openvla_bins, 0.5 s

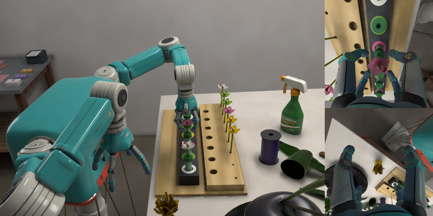R -109 159 899, 7 88 48, 20 -48 85, 126, tips 0 -73 123, 72 0 123, 0 72 123, -72 0 123. L 98 60 1356, 8 86 50, -74 39 -54, 62, tips 0 38 124, 38 0 124, 0 -38 123, -37 0 124. Base. Camera 869, -7 -88 -47

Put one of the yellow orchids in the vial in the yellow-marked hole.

128 128 128 128 128 128 255 128 128 128 128 128 128 128 128 128 128 128 128 197 94 120 129 125 133 130 128 128 128 128 128 128 128 128 128 128 128 128 128 128 128
